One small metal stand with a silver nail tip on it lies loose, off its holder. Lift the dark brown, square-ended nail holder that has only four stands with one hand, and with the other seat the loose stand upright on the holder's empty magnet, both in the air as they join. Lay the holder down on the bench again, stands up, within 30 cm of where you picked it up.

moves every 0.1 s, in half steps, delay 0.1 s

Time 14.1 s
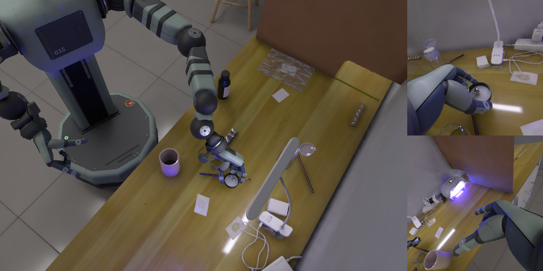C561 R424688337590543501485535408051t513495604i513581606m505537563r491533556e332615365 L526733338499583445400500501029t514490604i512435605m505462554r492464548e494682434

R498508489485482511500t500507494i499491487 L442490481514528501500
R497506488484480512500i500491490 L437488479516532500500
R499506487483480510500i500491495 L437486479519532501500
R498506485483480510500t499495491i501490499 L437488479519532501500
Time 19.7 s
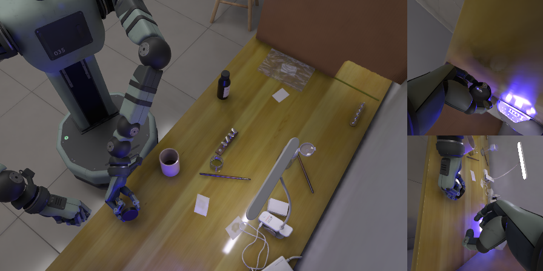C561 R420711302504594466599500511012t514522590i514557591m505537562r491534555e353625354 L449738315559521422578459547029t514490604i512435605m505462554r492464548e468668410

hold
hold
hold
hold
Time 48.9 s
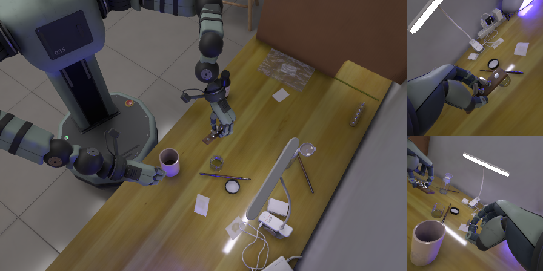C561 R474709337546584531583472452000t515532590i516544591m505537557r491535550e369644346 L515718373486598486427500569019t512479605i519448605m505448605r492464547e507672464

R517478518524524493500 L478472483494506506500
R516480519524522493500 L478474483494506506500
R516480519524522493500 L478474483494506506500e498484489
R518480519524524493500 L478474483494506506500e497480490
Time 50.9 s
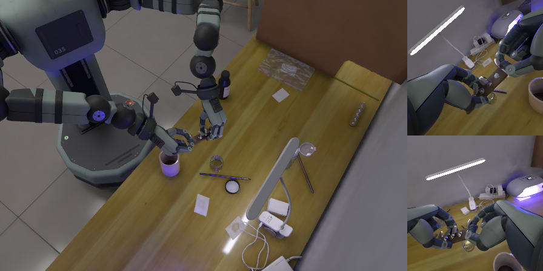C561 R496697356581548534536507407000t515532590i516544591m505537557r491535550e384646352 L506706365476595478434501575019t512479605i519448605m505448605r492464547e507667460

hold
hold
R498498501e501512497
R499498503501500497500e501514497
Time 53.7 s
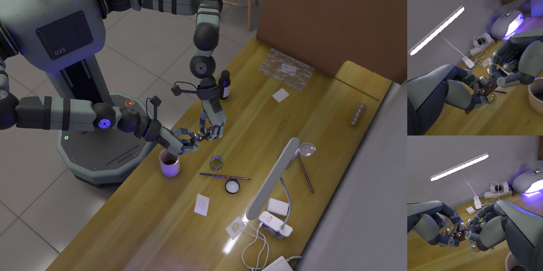C561 R499700358583540538538507408000t515531590i516544592m505537557r491535550e386653351 L506706365476595478434501575019t512479605i519448605m505448605r492464547e507667460

Rt500498500i500502500
Rt500496500i500503500
Rt500494500i499508500m500500502r500500502
Rt500496500m500500503r500499503
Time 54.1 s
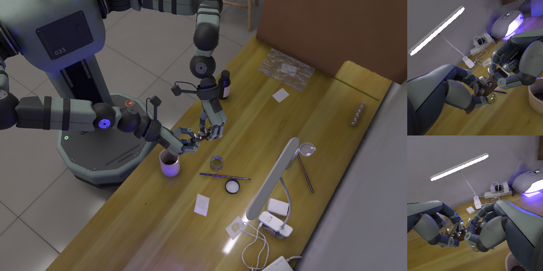C561 R499700358583540538538507408001t515528590i516547592m505537557r491535550e386653351 L506706365476595478434501575019t512479605i519448605m505448605r492464547e507667460

Rt500498500m500500504r500499504
Ri499502500
R496498500r500500502
R495496499m500500502
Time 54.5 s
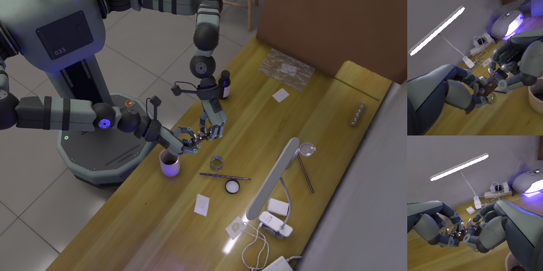C561 R499700358583540538538507408006t515526590i515553592m505537561r491533554e386653351 L506706365476595478434501575019t512479605i519448605m505448605r492464547e507667460

R492494498
R489494497
R489494497
R489494497
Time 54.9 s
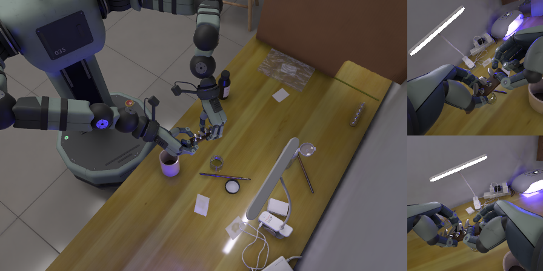C561 R498700357583540538538507408007t515525590i515553592m505537563r491534555e385652351 L506706365476595478434501575019t512479605i519448605m505448605r492464547e507667460

R492496498
R495498499
Lt502487497m500505498
hold
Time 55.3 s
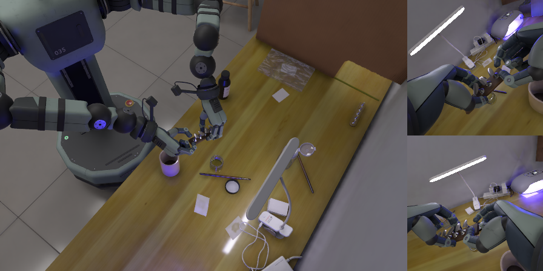C561 R497699357583540538538507408007t515525590i515553592m505537563r491534555e384652350 L506706365476595478434501575019t512479605i519448605m505448605r492464547e507667460

hold
R493496500t500496501i500504500
R489494497t499493501i499507500
R484492493499498498500t499490501i499510500
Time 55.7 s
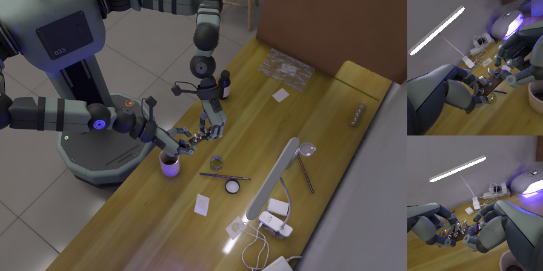C561 R496699356584540538538507408011t514522591i515557592m505537563r491534555e383651350 L506706365476595478434501575019t512479605i519448605m505448605r492464547e507667460

R480490493494496497500t498489501i498511500
R483492494487496494500t498492500
R487494494482494492500
R492496498476492491500 L498498501503500501500
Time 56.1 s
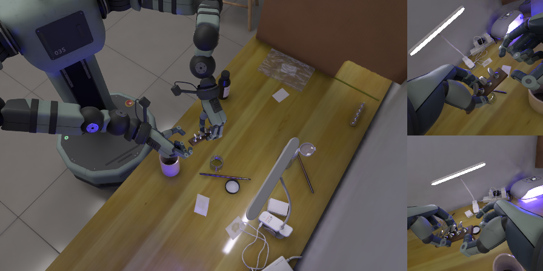C561 R493698355584540537541498409027t512512591i513567592m505537563r491534555e380651349 L506706365476595478434501575019t512479605i519448605m505448605r492464547e507667460

R496498498470490488500
R498500497469488486500 L497498499504502502500
R499500498469488486500t501500500 L497498499505502504500
R497498499470490488500 L497498499505502504500
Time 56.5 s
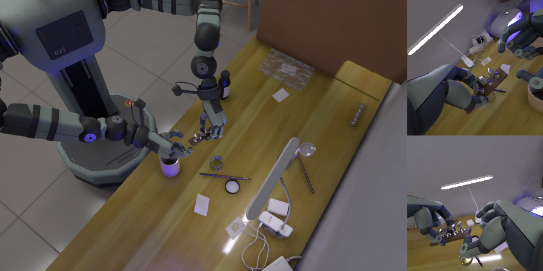C561 R493698354584541535547476415028t512511591i513567592m505537563r491534555e380652348 L506706365475595481435498576019t512479605i519448605m505448605r492464547e506666459

R497500499470490488500 L496500500505502504500
R497500499469488486500 L497500502505502504500e498486492
R497500499469488486500 L498498501505502504500e497480490
R499498498469488486500 L499496498505502504500
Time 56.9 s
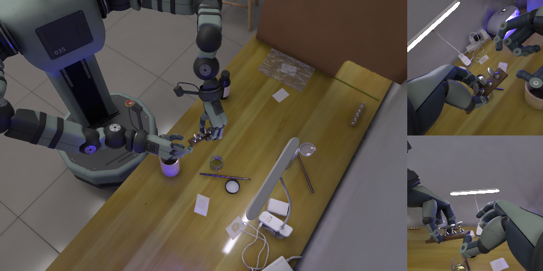C561 R493698354586541531550449430028t513512591i513567592m505537563r491534555e383655349 L506706365471595485436492577019t512479605i519448605m505448605r492464547e506663457

R499500498469488486500 L497498499505502504500
R500500500469490486500 L497498499505502504500
R498500501470490488500 L498500501505502504500
R497500499470488488500 L497498502506502506500e495484487
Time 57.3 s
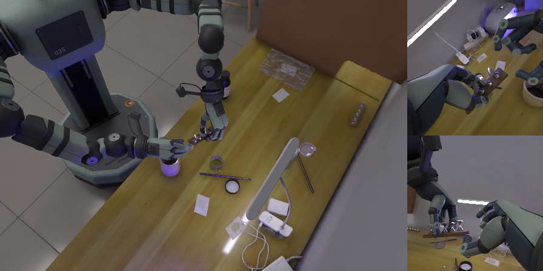C561 R494698353587540528549429449028t513512591i513567592m505537563r491534555e386660350 L506706364467594489438487577019t512479605i519448605m505448605r492464547e505662455

R499500498470488488500 L496498500506502506500
R498500497469490486500 L497498499505502504500
R497500499469490486500 L497500499505502504500e494486485
R497500499470488488500 L497498499505502504500e493480488
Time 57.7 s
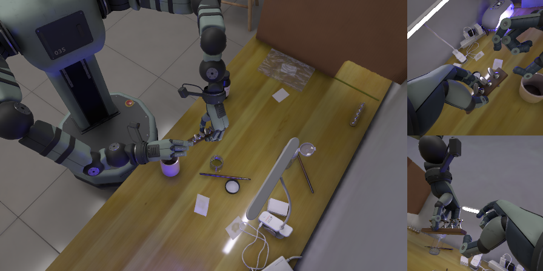C561 R494698353588538527546417469028t513512591i513567592m505537563r491534555e388664351 L506706365464593493439482577019t512479605i519448605m505448605r492464547e504660453

R497500499470488488500 L498498501505502504500e493486483
R497500499472490488500 L498498501505502504500e493488483
R497498499478492490500 L497498499504502502500e493488483
R498498501484494493500 L497498499503502501500e494492490
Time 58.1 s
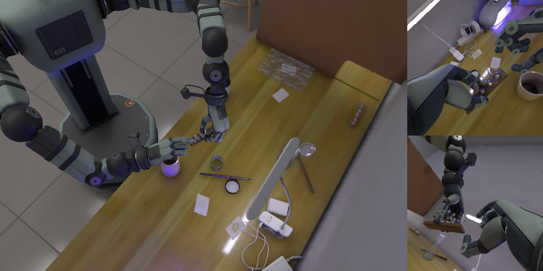C561 R494699352590536525540408492028t513512591i513567592m505537563r491534555e391670353 L506706364461592497441477577019t512479605i519448605m505448605r492464547e503656451

R498498501490496494500 L497500502501500502500e496494489
L497498502e498496497
L498498501500500500500
R497498502500500500500
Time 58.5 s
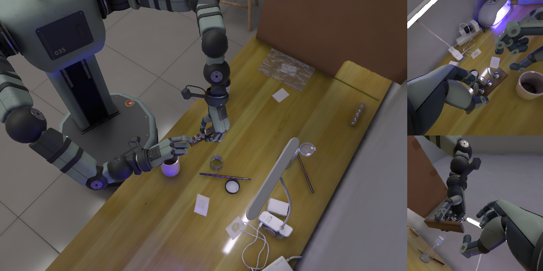C561 R494699352590535525537407499028t513512591i513567592m505537563r491534555e392673353 L506706364460592498441476577019t512479605i519448605m505448605r492464547e502655451

L497498502
hold
R498498504
R501500506
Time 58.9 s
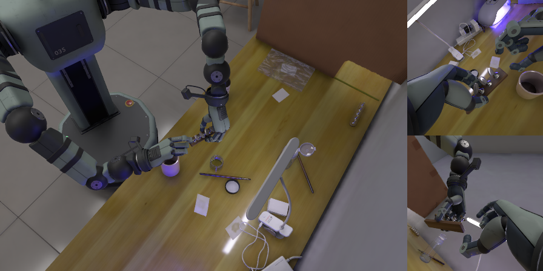C561 R494699352590536525537407499028t513512591i513567592m505537563r491534555e392673353 L506706364460592499442476577019t512479605i519448605m505448605r492464547e502655451

R505502509
R508504514t500501500i500498500
R512504516t500503499i500497499m500500499
R512504516t500501500i500499500
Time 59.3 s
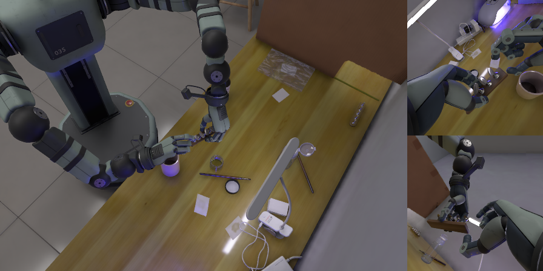C561 R496700354590536525537407499027t513512591i513567592m505537563r491534555e393674354 L506706364460592499442476577019t512479605i519448605m505448605r492464547e502655451

R511504515
R507504512
R505502509
R501498506m500500501
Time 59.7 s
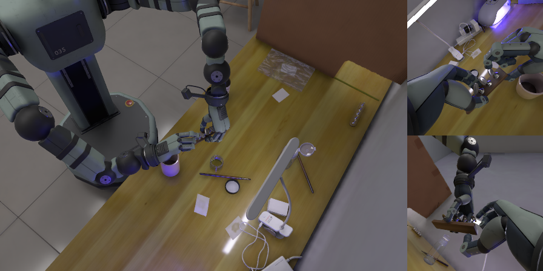C561 R499701357590536525537407499026t513513591i513566592m505537562r491534555e395676356 L506706365460592499442476577019t512479605i519448605m505448605r492464547e502655451

R499498503
R497498502498500501500
R497498502
hold
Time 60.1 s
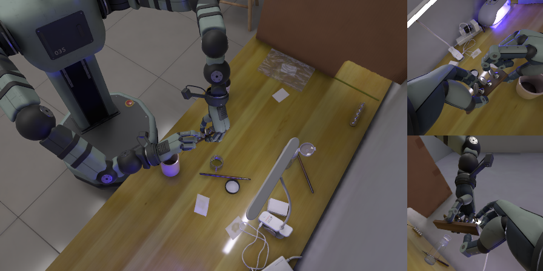C561 R500701357590536525537407500026t513513591i513566592m505537563r491534555e396676357 L506706365460592499442476577019t512479605i519448605m505448605r492464547e502655451

Rt500501500i500498500
Rt501505500i501495500
hold
Ri501495500
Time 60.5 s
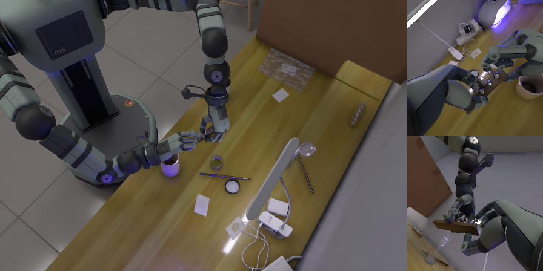C561 R500701357590536525538407500022t513515591i514563592m505537563r491534555e396676357 L506706365460592499442476577019t512479605i519448605m505448605r492464547e502655451

Ri500495500
Ri500495500
Rt500502500i500495500
Rt500500499i500499499
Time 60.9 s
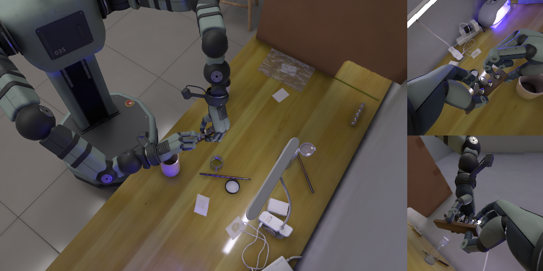C561 R500701357590536525538407500017t514517591i514558592m505537563r491534555e396676357 L506706365460592499442476577019t512479605i519448605m505448605r492464547e502655451

Rt500502498i501497498m500500498r500500499
Rt500505498i501495497m500500497r500500498
Rt500506498r500500497
Rt501506499i501494499m500500497
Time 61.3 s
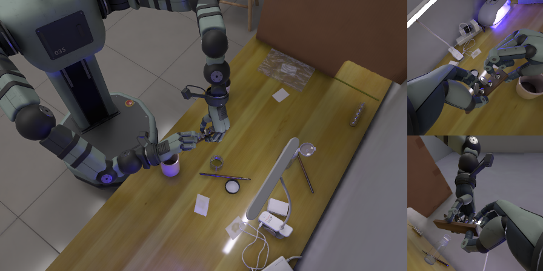C561 R500701357590536525538407500015t514519590i515556591m505537561r491534554e396676357 L506706365460592499442476577019t512479605i519448605m505448605r492464547e502655451

Rt500506499i501494499m500500497r500500498
Ri501493498r500500498
Rm500500497r500500498
Rr500500498
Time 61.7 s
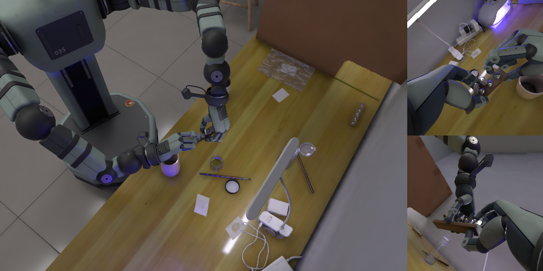C561 R500701357590536525538407500014t514520591i514557591m505537557r491534551e396676357 L506706365460592499442476577019t512479605i519448605m505448605r492464547e502655451

Rm500500497r500501498
Rr500501498
Rm500500498r500501498
Rm500501498
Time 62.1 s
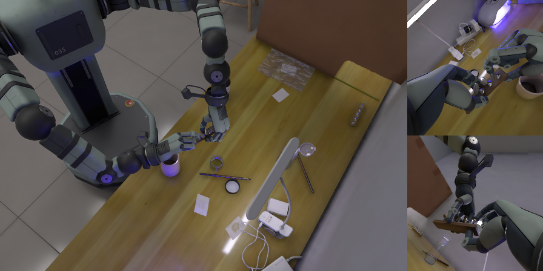C561 R500701357590536525538407500014t514520591i514557591m506537554r491535548e396676357 L506706365460592499442476577019t512479605i519448605m505448605r492464547e502655451

Rr500501499
Rr500501499
Rr500501499
hold
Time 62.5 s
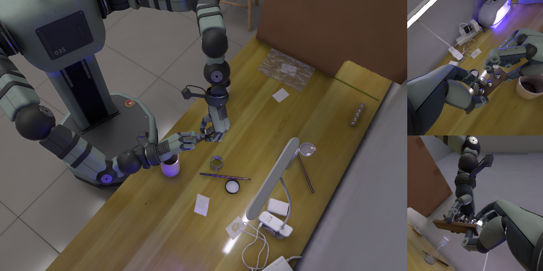C561 R500701357590536525538407500014t514520591i514557591m505538553r491536547e396676357 L506706365460592499442476577019t512479605i519448605m505448605r492464547e502655451

hold
hold
hold
hold
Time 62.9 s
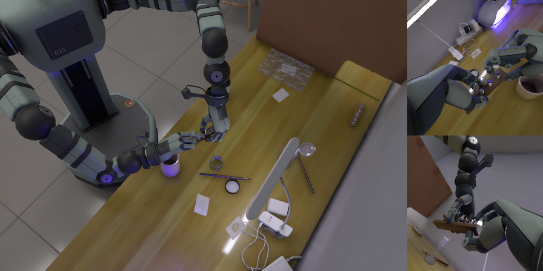C561 R500701357590536525538407500014t514520591i514557591m505538553r491536547e396676357 L506706365460592499442476577019t512479605i519448605m505448605r492464547e502655451

hold
Rt501505498
hold
hold
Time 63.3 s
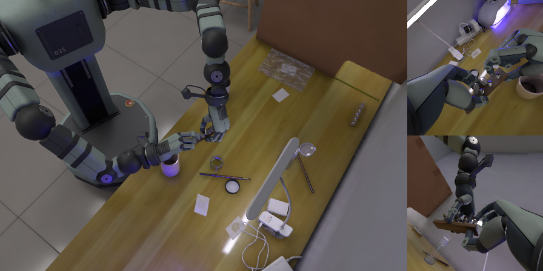C561 R500701357590536525538407500014t514520591i514557591m505538553r491536547e396676357 L506706365460592499442476577019t512479605i519448605m505448605r492464547e502655451

Rt500505498
hold
hold
hold
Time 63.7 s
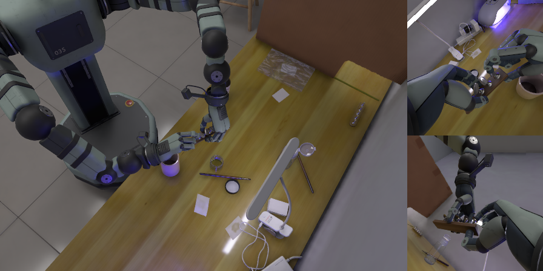C561 R500701357590536525538407500014t514520591i514557591m505538553r491536547e396676357 L506706365460592499442476577019t512479605i519448605m505448605r492464547e502655451

hold
hold
hold
hold
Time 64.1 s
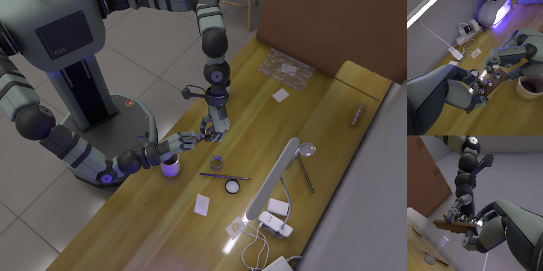C561 R500701357590536525538407500014t514520591i514557591m505538553r491536547e396676357 L506706365460592499442476577019t512479605i519448605m505448605r492464547e502655451

hold
hold
hold
hold
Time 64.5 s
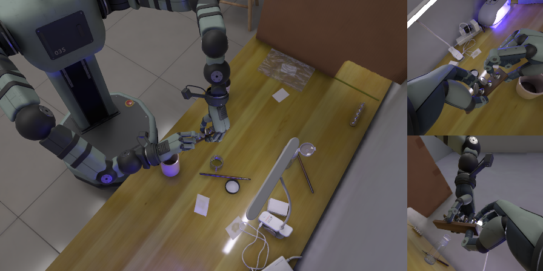C561 R500701357590536525538407500014t514520591i514557591m505538553r491536547e396676357 L506706365460592499442476577019t512479605i519448605m505448605r492464547e502655451

hold
hold
hold
hold
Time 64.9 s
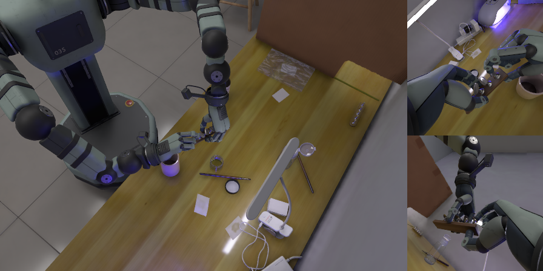C561 R500701357590536525538407500014t514520591i514557591m505538553r491536547e396676357 L506706365460592499442476577019t512479605i519448605m505448605r492464547e502655451

hold
hold
hold
hold
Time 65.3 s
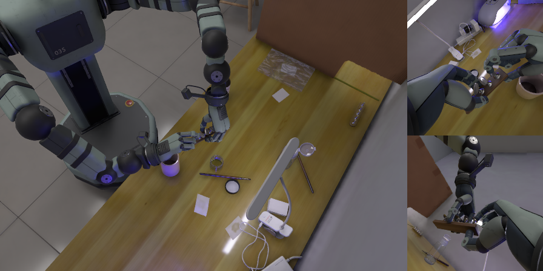C561 R500701357590536525538407500014t514520591i514557591m505538553r491536547e396676357 L506706365460592499442476577019t512479605i519448605m505448605r492464547e502655451

hold
hold
hold
hold
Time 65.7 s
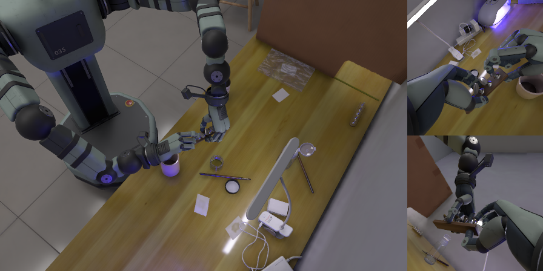C561 R500701357590536525538407500014t514520591i514557591m505538553r491536547e396676357 L506706365460592499442476577019t512479605i519448605m505448605r492464547e502655451

hold
hold
hold
hold
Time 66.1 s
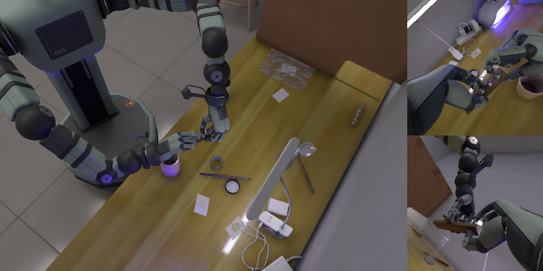C561 R500701357590536525538407500014t514520591i514557591m505538553r491536547e396676357 L506706365460592499442476577019t512479605i519448605m505448605r492464547e502655451

hold
hold
hold
hold
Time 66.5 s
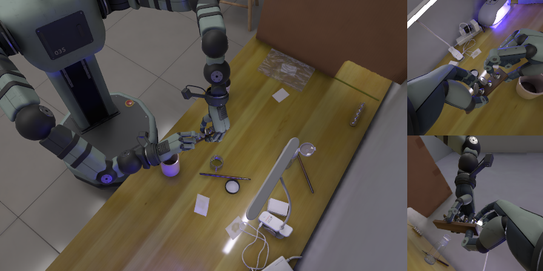C561 R500701357590536525538407500014t514520591i514557591m505538553r491536547e396676357 L506706365460592499442476577019t512479605i519448605m505448605r492464547e502655451

hold
hold
hold
hold
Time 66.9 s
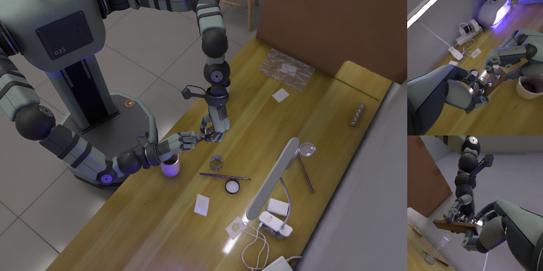C561 R500701357590536525538407500014t514520591i514557591m505538553r491536547e396676357 L506706365460592499442476577019t512479605i519448605m505448605r492464547e502655451

hold
hold
hold
hold
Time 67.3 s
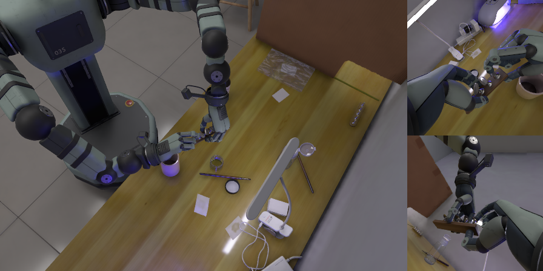C561 R500701357590536525538407500014t514520591i514557591m505538553r491536547e396676357 L506706365460592499442476577019t512479605i519448605m505448605r492464547e502655451

hold
hold
hold
hold
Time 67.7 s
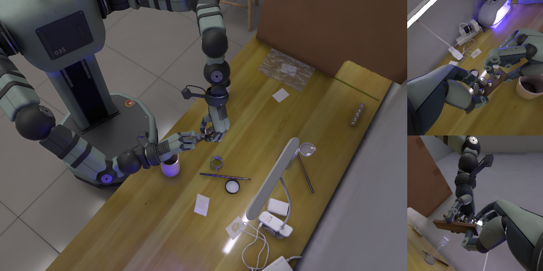C561 R500701357590536525538407500014t514520591i514557591m505538553r491536547e396676357 L506706365460592499442476577019t512479605i519448605m505448605r492464547e502655451

hold
hold
hold
hold
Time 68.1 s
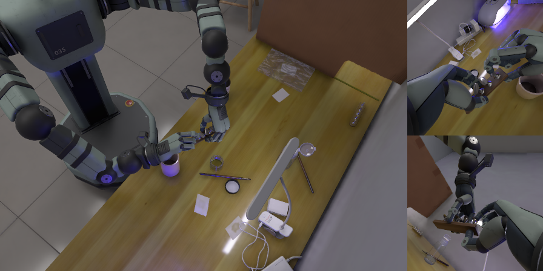C561 R500701357590536525538407500014t514520591i514557591m505538553r491536547e396676357 L506706365460592499442476577019t512479605i519448605m505448605r492464547e502655451

hold
hold
hold
hold
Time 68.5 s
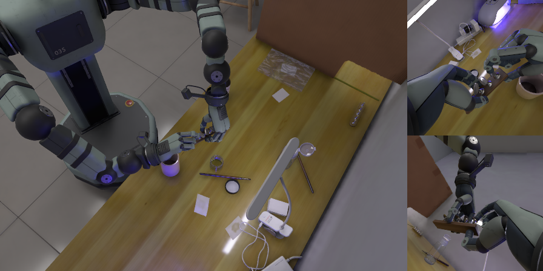C561 R500701357590536525538407500014t514520591i514557591m505538553r491536547e396676357 L506706365460592499442476577019t512479605i519448605m505448605r492464547e502655451

hold
hold
hold
hold
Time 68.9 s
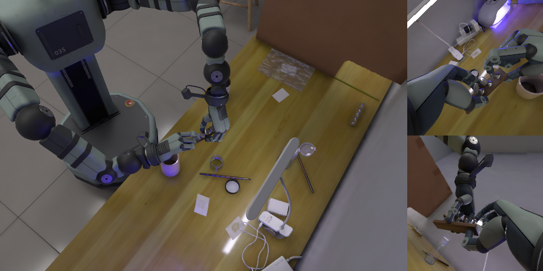C561 R500701357590536525538407500014t514520591i514557591m505538553r491536547e396676357 L506706365460592499442476577019t512479605i519448605m505448605r492464547e502655451

hold
hold
hold
hold
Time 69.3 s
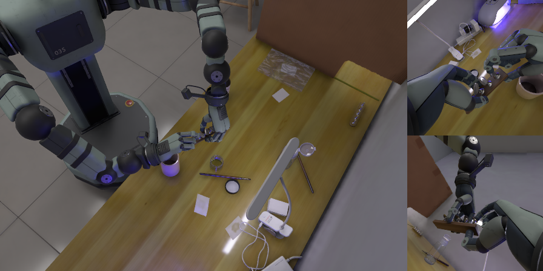C561 R500701357590536525538407500014t514520591i514557591m505538553r491536547e396676357 L506706365460592499442476577019t512479605i519448605m505448605r492464547e502655451

hold
hold
hold
hold
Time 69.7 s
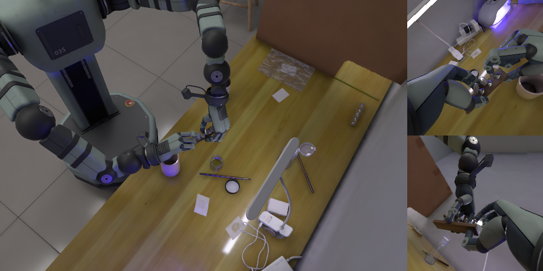C561 R500701357590536525538407500014t514520591i514557591m505538553r491536547e396676357 L506706365460592499442476577019t512479605i519448605m505448605r492464547e502655451

hold
hold
hold
hold
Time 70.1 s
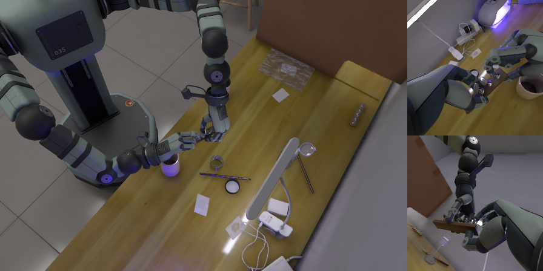C561 R500701357590536525538407500014t514520591i514557591m505538553r491536547e396676357 L506706365460592499442476577019t512479605i519448605m505448605r492464547e502655451

hold
hold
hold
Rt500504498i501494498
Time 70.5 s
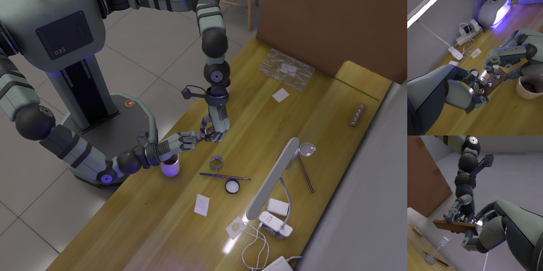C561 R500701357590536525538407500014t514520591i514557591m505538553r491536547e396676357 L506706365460592499442476577019t512479605i519448605m505448605r492464547e502655451

Rt500502499i500497499
Rt500499500i500500501
Ri500501500
hold
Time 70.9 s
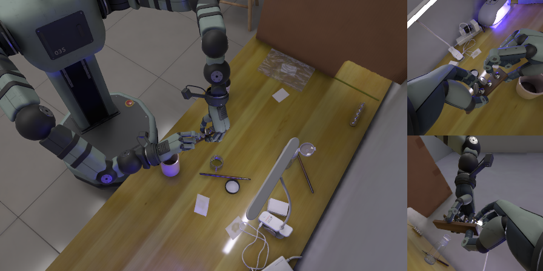C561 R500701357590536525538407500015t514520591i514558592m505538553r491536547e396676357 L506706365460592499442476577019t512479605i519448605m505448605r492464547e502655451

Rt500499500i500501499
Rt500497500i500502500
Rt499493500i499506499m500499502r500499502
Rt499492500i499508500m500500505r500499504
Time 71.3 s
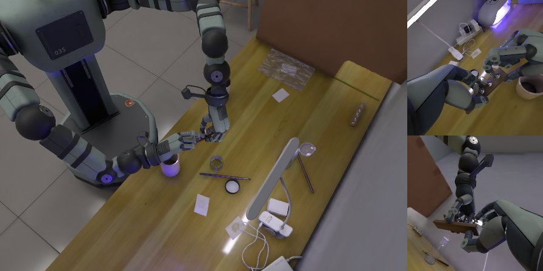C561 R500701357590536525538407500018t514518591i514560592m505538553r491536547e396676357 L506706365460592499442476577019t512479605i519448605m505448605r492464547e502655451

Rt499495500m500500505r500499504
Ri500503500m500500505r500499505
Rm500500505r500499504
Rm500499504r500499504
